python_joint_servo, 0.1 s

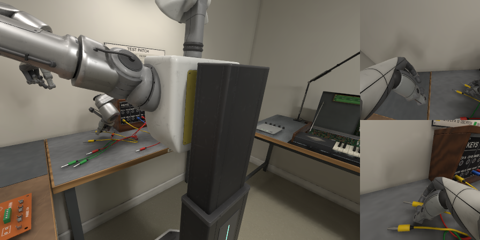R joints 95 6 -101 76 -132 73 -21, 635 171 41, 35 40 -84, 75 -66 0, 0, tips 18 39 121, 19 62 122, 7 47 74, -11 43 66. L joints 136 108 -122 123 -98 64 -106, 500 375 335, 12 -23 -97, -89 -46 0, 5, tips 17 -35 122, 18 -66 124, 7 -47 80, -11 -43 71. Torso joints 748. Base. Camera -348 405 451, 70 -63 -32, -65 -75 6
right.servo_j([1.658, 0.102, -1.771, 1.332, -2.298, 1.269, -0.363])
right.gripper.move(0.000)
right.move_thumb(0.018, 0.039, 0.121)
right.move_index(0.019, 0.062, 0.122)
right.move_middle(0.007, 0.047, 0.074)
right.move_ring(-0.011, 0.043, 0.066)
left.servo_j([2.367, 1.888, -2.127, 2.149, -1.710, 1.123, -1.852])
left.gripper.move(0.005)
left.move_thumb(0.017, -0.035, 0.122)
left.move_index(0.018, -0.066, 0.124)
left.move_middle(0.007, -0.047, 0.080)
left.move_ring(-0.011, -0.043, 0.071)
torso.move(0.748)
base.move(0.000, 0.000, 0.000)

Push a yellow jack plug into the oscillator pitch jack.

right.servo_j([1.711, 0.171, -1.750, 1.498, -2.243, 1.403, -0.249])
right.move_thumb(0.020, 0.064, 0.109)
right.move_index(0.024, 0.038, 0.108)
right.move_middle(0.007, 0.047, 0.071)
right.move_ring(-0.011, 0.044, 0.063)
left.move_thumb(0.017, -0.036, 0.122)
